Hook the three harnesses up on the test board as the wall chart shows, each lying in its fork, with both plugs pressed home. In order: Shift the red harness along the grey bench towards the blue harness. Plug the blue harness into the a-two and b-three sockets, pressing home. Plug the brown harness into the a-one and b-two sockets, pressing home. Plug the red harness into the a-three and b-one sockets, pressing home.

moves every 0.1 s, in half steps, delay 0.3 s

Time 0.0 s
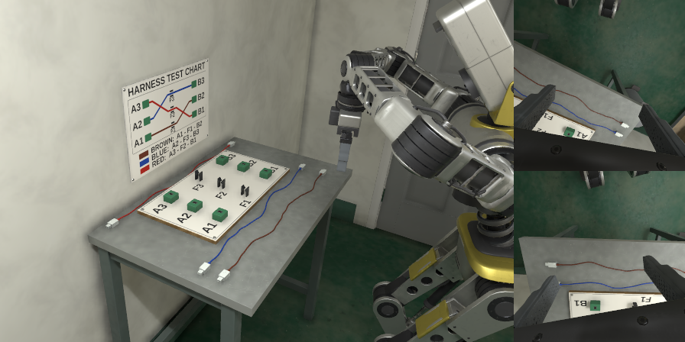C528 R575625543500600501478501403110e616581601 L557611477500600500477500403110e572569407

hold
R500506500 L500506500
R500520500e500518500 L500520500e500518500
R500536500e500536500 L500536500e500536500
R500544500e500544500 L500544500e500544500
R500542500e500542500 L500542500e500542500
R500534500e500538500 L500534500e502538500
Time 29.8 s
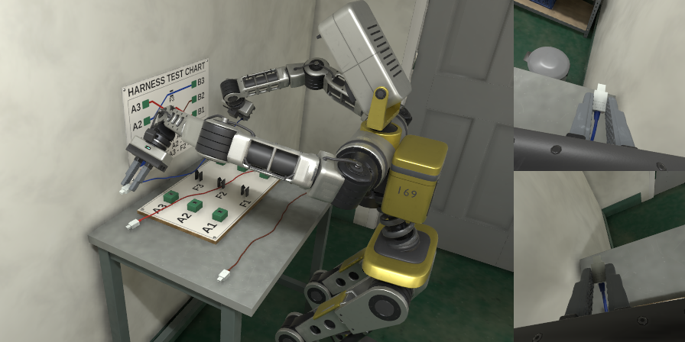C528 R496648629522569569586520453017e555593596 L421648492453569446415479548017e484596461

hold
hold
hold
R506502503500502500500 L497502508500502500500
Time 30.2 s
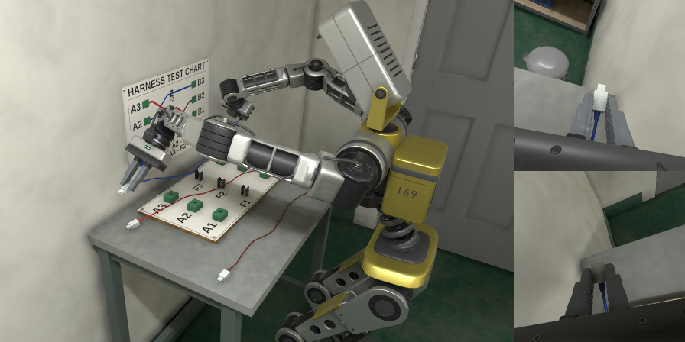C528 R495648629521569570586520453017e554594596 L421648492452569446415479548017e484596461

R513506506500504500500 L494504517500504500500
R519508509500506500500 L490506525500506500500
R521508511500508500500 L488508529500506500500
R517506508500506500500 L489508525500506502500
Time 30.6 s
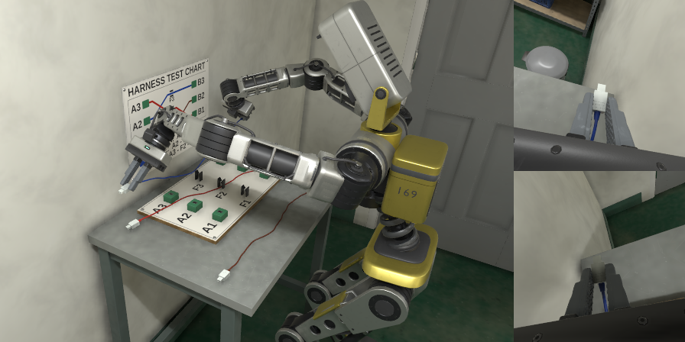C528 R496648629522569569586521453017e554594596 L421648493452569446415479549017e484596462

R513508508500504500500 L493508521500506502500
R511514510 L498516516
R509526511 L504524515
R506530513 L506528513
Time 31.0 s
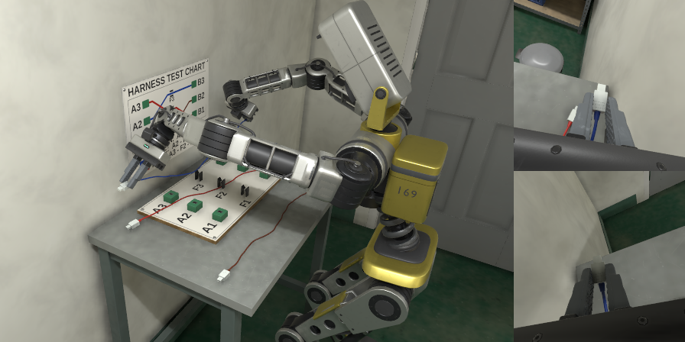C528 R500650631525569568583521449017e556594598 L419650499449569448417479552017e484599467

R506526513 L508528513
R507526511 L506526513
R507526509 L505524511
R503516506 L503516505
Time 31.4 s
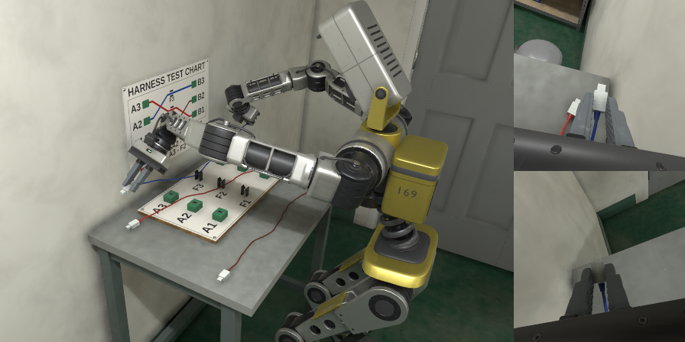C528 R502654633526569568583521448017e557596600 L419654502449569449418479553017e484601470

hold
hold
hold
R479502463492500501500 L491502475505500493500
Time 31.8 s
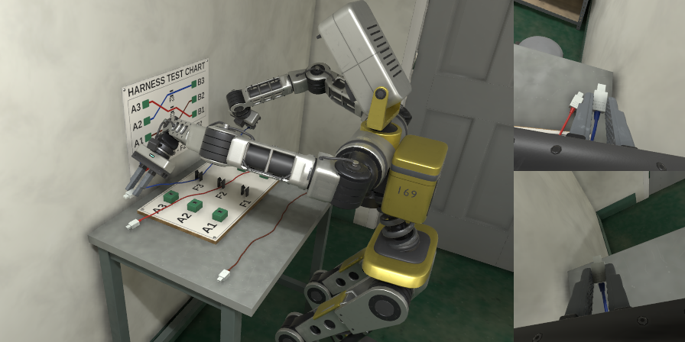C528 R503659636525569568583521448017e558599602 L420659504449569449418478553017e484604472

R461504432483498504500e474498470 L488504456512500488500
R462506436475496507500e484498482 L504506474519502480500
R476506458469494508500 L529508510522502475500
R483510473462494509500 L540506530522502473500e500492486
R481510475462494509500 L542510532524502471500
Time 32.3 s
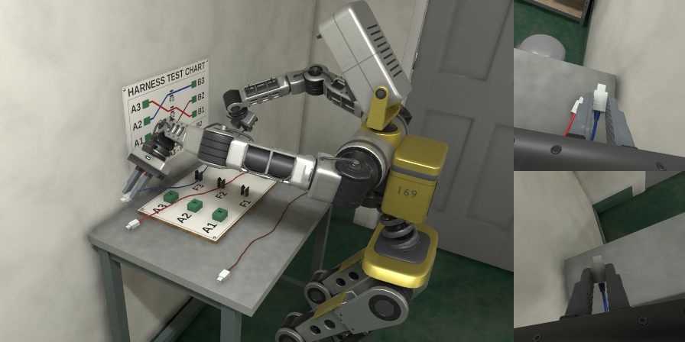C528 R499660628524573564583518448017e555599598 L419660499452573452417480552017e483604466

R482508473464496509500 L542508530526500471500
R483508475464496509500 L544508530526500471500
R485506476464494509500 L544506530526502473500
R483506475464494511500 L543506526526502475500
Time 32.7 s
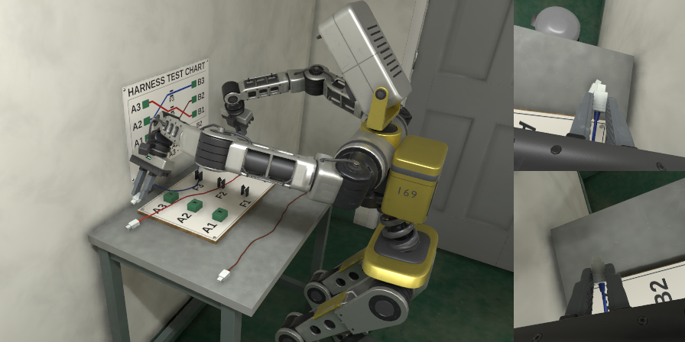C528 R494661620517589543584510447017e556600600 L427661503468588466415488551017e483602462

R483506475464496513500 L541506524530500476500
R483506477466498515500 L540506520532500476500
R483504477465498517500 L538504515531500480500
R483504475467498518500 L538504515531500480500e502510454
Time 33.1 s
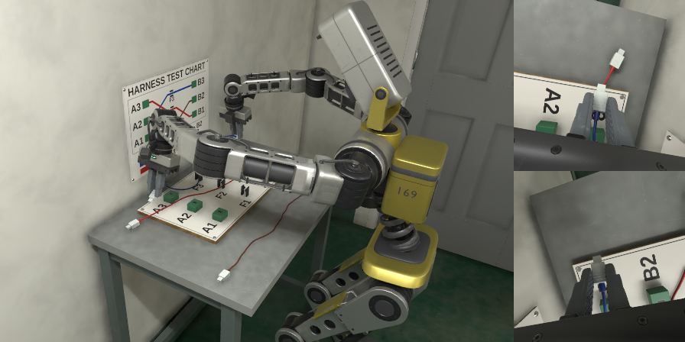C528 R490663615508598518586502449017e558603602 L436663510487598485414496550017e482604457

R485504478467498518500 L539504513533498480500
R485502478467498518500e514516514 L537502511533498482500
R483502477467500518500e512518512 L537502511533500482500
R483500477467500520500e512526514 L537500513535500481500
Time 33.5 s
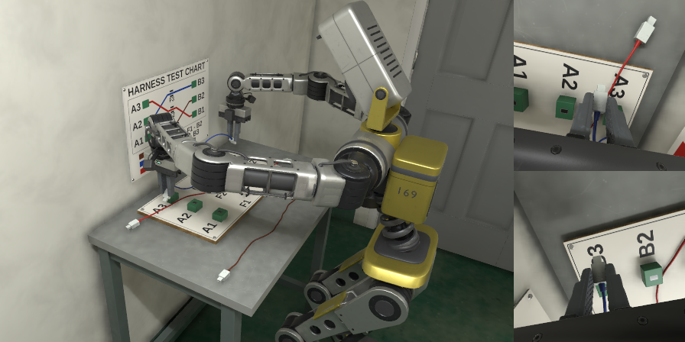C528 R486664609496600492587500450017e561607606 L445664513503600509413499550017e482607448

R485504478467500520500e512530512 L535502511535498481500
R485504478467500518500e509530507 L535504511533498482500e510538459
R485508478467500518500 L531508512533500482500e511540465
R487512480467498518500 L526512514533500482500e510540473
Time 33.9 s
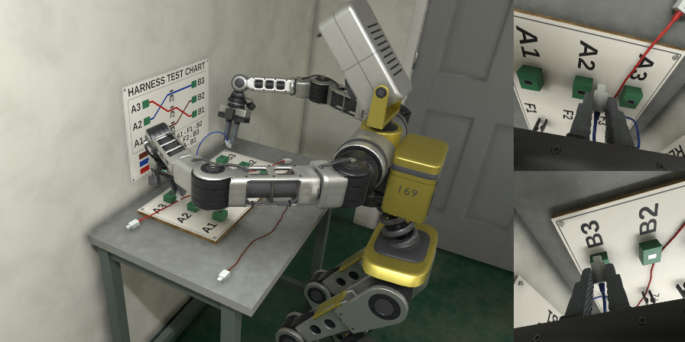C528 R483664604482593468587500451017e564612609 L453664516517593534413498549017e483612437

R490512483471498516500 L520510515529500484500
R492514485478500511500 L515516510520500489500
R495510493489502507500 L505510505511500493500
hold
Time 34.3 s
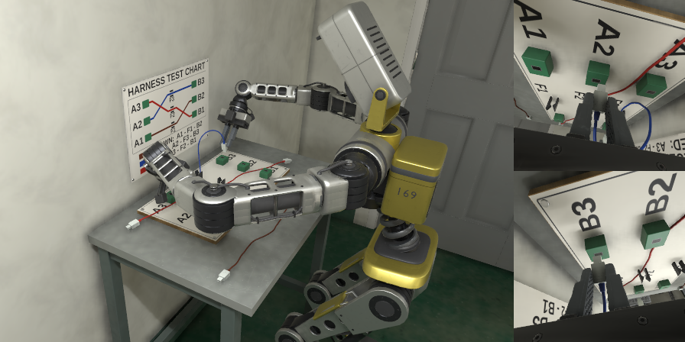C528 R479666600471579446588500452017e565619610 L460666519528578555412498547017e485619429

R500500500500500500500
hold
hold
hold
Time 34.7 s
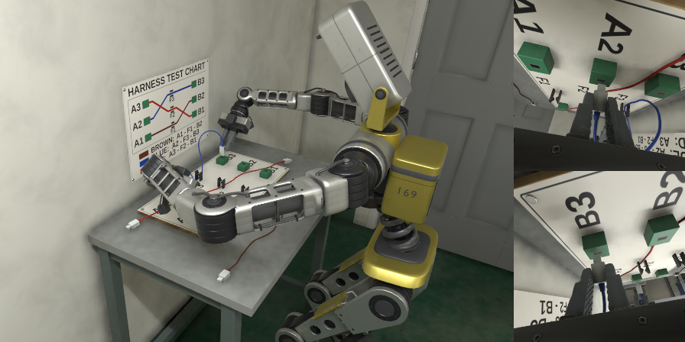C528 R478668598466571438588500452017e566623610 L462668520533571563412499547017e486623427

R501502496 L502502500
R499504492 L502506498
R499508496 L502508498
R500508500 L502508498
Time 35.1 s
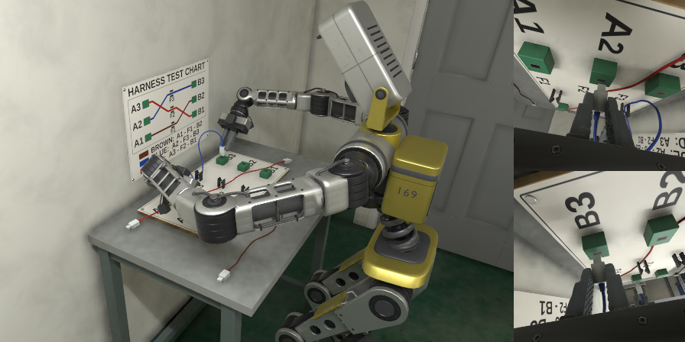C528 R478668598466571438588500452017e566624609 L462668520533571562412499548017e486623427

R500510500 L502510500
R500512498 L500512500
R500514500 L500514500
R500514500 L502516498
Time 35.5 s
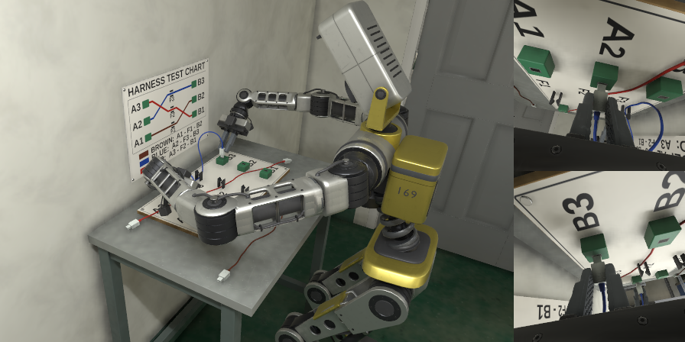C528 R478670597466571438588500452017e566624609 L462669520533571562412499547017e486624427

R500514498
hold
hold
R502516498 L502516500
